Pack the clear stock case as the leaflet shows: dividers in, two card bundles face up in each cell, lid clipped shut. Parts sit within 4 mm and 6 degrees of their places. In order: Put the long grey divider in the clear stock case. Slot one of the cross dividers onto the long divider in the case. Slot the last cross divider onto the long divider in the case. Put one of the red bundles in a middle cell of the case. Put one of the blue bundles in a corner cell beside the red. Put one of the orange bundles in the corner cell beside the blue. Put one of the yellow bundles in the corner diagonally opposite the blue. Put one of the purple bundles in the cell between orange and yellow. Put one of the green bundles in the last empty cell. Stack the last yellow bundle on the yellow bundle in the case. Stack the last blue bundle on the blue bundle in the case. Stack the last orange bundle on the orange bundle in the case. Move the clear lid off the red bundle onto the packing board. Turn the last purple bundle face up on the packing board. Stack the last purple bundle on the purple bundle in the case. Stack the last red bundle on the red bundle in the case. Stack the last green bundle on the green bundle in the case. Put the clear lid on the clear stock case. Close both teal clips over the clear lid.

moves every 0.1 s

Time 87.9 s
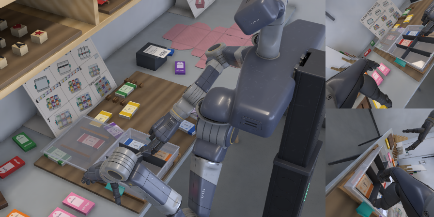C539 R494783547456586526451500413056t514512625i524583626m506583626r490542557l478541552e558740629 L458759472500600500564500423096t515512623i521394624m504394625r487393622l472396602e520767442

R501498501500501500500t501496500i500503500m500503500r500499503l501498504
R499489503499502500500t501494500i500503500m500503500r500501505l500499504
R496481506498504500500l501499504
R489482514497509499500t500498500l500501503
R483487520495514499500r500500502l500500502
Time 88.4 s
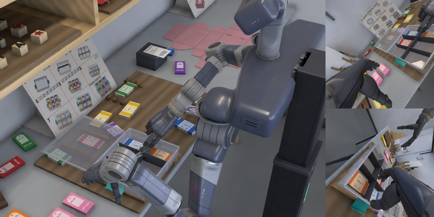C539 R492778550458587527444499417065t515506625i524586626m506586626r490541564l479539559e558738630 L458759472500600500564500423096t515512623i521394624m504394625r487393622l472396602e520767442

R480495523494516498500t500501500l500500501
R480501524494517498500r500499501e506505500
R479504524494517499500r500499501e505506499
R479505524494516499500
R480506524493516498500
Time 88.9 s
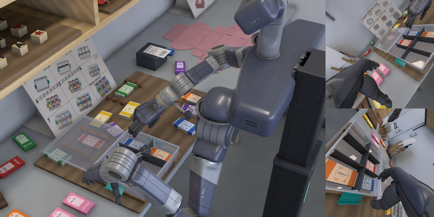C539 R480778564470591527421492439064t515507625i524586626m506586626r490540566l478539560e561741629 L458759472500600500564500423096t515512623i521394624m504394625r487393622l472396602e520767442

R480506524493517498500
R480506524494517499500
R480505523494516499500
R479505524494516499500e495502495
R479506524494517499500e493501495
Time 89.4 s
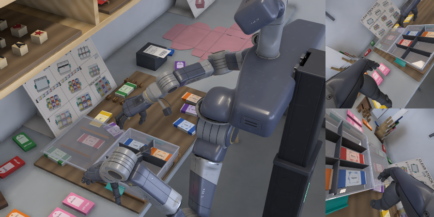C539 R469782577482596523406490468064t515507625i524586626m506586626r490540566l478539560e560745627 L458759472500600500564500423096t515512623i521394624m504394625r487393622l472396602e520767442

R480506524494517499500
R480506524494516498500
R480505525494516498500
R480505525494516499500
R480506524494516499500
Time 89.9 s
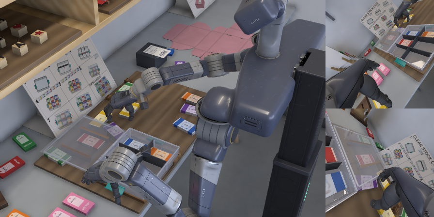C539 R457786590492598515400492500064t515507625i524586626m506586626r490540566l478539560e555746623 L458759472500600500564500423096t515512623i521394624m504394625r487393622l472396602e520767442

R480506524494517499500e485495493
R480505525494517499500
R480505525494516499500
R481505524494516498500
R482505523495515499500
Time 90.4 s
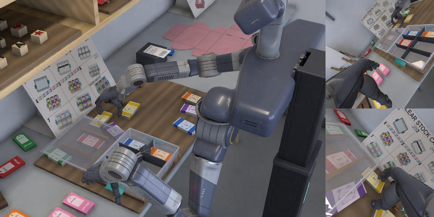C539 R446789603499600505405498532064t515507625i524586626m506586626r490540566l478539560e547743618 L458759472500600500564500423096t515512623i521394624m504394625r487393622l472396602e520767442

R485504518496512500500
R491503512497508500500
R496500506499504500500
hold
hold
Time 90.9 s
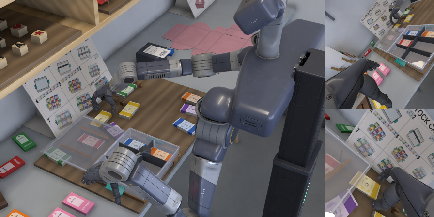C539 R441791609500600500410500544064t515507625i524586626m506586626r490540566l478539560e542741615 L458759472500600500564500423096t515512623i521394624m504394625r487393622l472396602e520767442

R502500500500500500500
hold
hold
hold
R501505500t500504500i500496500m500495500
R501511499
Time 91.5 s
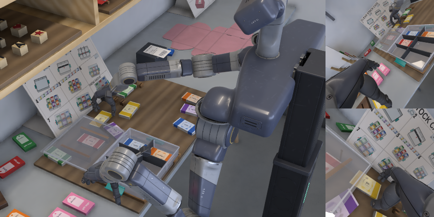C539 R441793608500600500410500544060t515509625i524584626m506584626r490540566l478539560e542741615 L458759472500600500564500423096t515512623i521394624m504394625r487393622l472396602e520767442

R501512499t500504500m500495500
R502507500t500504500i500496500m500495500
R502503501t500504500i500496500m500495500
Rt500504500i500495500m500495500
Rt500504500i500495500m500494500
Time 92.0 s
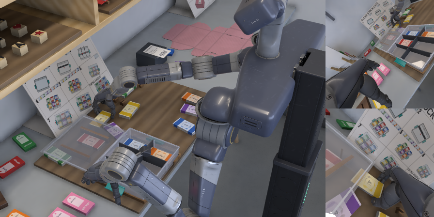C539 R441796608500600500410500544049t515514625i524578626m506577626r490540566l478539560e542743614 L458759472500600500564500423096t515512623i521394624m504394625r487393622l472396602e520767442

Rt500499500i500494500m500499500
Ri500498500
Rt500505499i500498499m500498499
Rt500511499i500497499m500495499r500500498l501501498
Rt500514498i500495499m500494498r500500497
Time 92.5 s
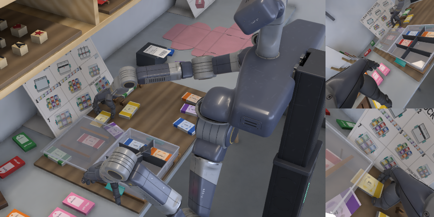C539 R441796608500600500410500544046t515514624i524576625m506575625r490540565l479539559e542743614 L458759472500600500564500423096t515512623i521394624m504394625r487393622l472396602e520767442

R502499502l501500497
R506498509i499494499m500493498r500500497l500500498e504498507
R511496516t501512499r500500497l500500498
R512488518r500500497l500500498
R512480514500499500500
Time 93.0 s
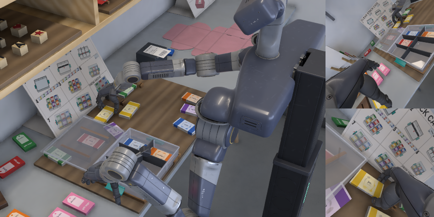C539 R445792615500600500410500544046t515515624i523575625m507575625r490540561l479540555e546743618 L458759472500600500564500423096t515512623i521394624m504394625r487393622l472396602e520767442

R510468498502495501500r500500497l500501498
R509460479504491501500
R510466466506487502500r500501497l500501498e501491507
R512478459507484502500
R513488456507483502500l500501498
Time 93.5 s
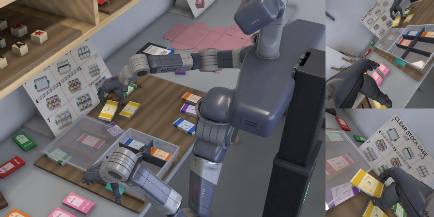C539 R450777600496599510403493523046t515515624i523575625m507575625r490541557l478541552e549740623 L458759472500600500564500423096t515512623i521394624m504394625r487393622l472396602e520767442

R513493456507483502500r499501499
R513496457508482502500
R513496457508482502500
R513496456507483502500r500502499e493497496
R513496456507483502500e491494496
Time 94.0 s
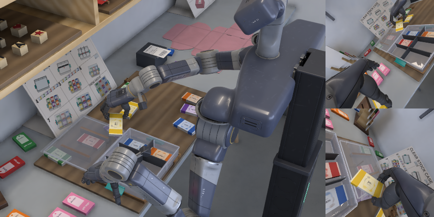C539 R456775576486597522401488489046t515515624i523575625m507575625r490542556l478542551e548741621 L458759472500600500564500423096t515512623i521394624m504394625r487393622l472396602e520767442

R513496457507483502500
R513496458507483502500
R513496458507483502500
R513496457507483502500
R513496457507483502500
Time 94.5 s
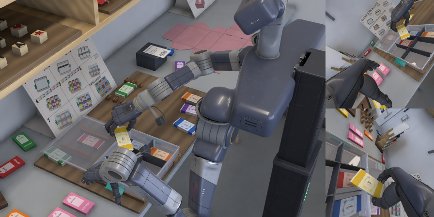C539 R462773553474592529411489456046t515515624i523575625m507575625r490543556l478542551e541739616 L458759472500600500564500423096t515512623i521394624m504394625r487393622l472396602e520767442

R514496458507483502500e484491488
R514496458507483502500e484490487
R514496458507482502500e484491484
R513496458507482502500e483490482
R513496458507483503500e483490480
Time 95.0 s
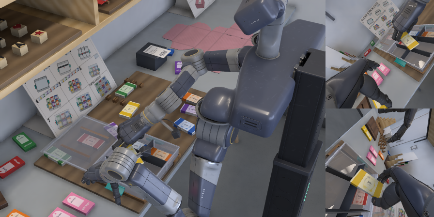C539 R468771529460586531431494428046t515515624i523575625m507575625r490543556l478542551e532734608 L458759472500600500564500423096t515512623i521394624m504394625r487393622l472396602e520767442

R513496459507483503500
R513497461507484502500
R510497469505487501500
R508497479503491501500
R505498490
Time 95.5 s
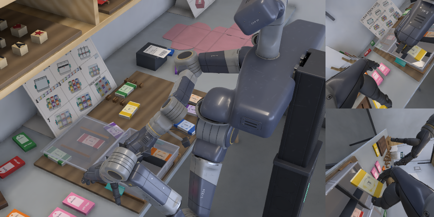C539 R473769512451582529450501413046t515515624i523575625m507575625r490543556l478542551e525729597 L458759472500600500564500423096t515512623i521394624m504394625r487393622l472396602e520767442

hold
R501499501500500500500
hold
hold
hold
R502507498501499502500
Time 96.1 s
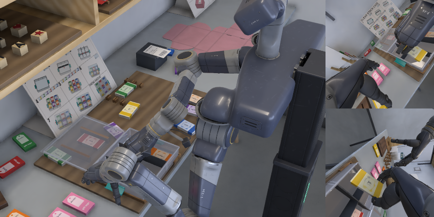C539 R473769512450582529450501413046t515515624i523575625m507575625r490543556l478542551e525729597 L458759472500600500564500423096t515512623i521394624m504394625r487393622l472396602e520767442

R504515496502498503500
R505521496e502508496
R505524496500499501500e503510496
R505521497
R505514499
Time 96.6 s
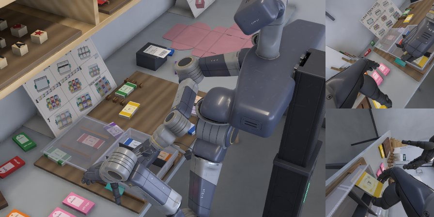C539 R474781510448580529452501412046t515515624i523575625m507575625r490543556l478542551e527734595 L458759472500600500564500423096t515512623i521394624m504394625r487393622l472396602e520767442

R503506500
hold
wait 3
R501500500t501506500i500497500m500497500
Rt499500500i500499500m500499500
Rt500499500i500502500m500502500
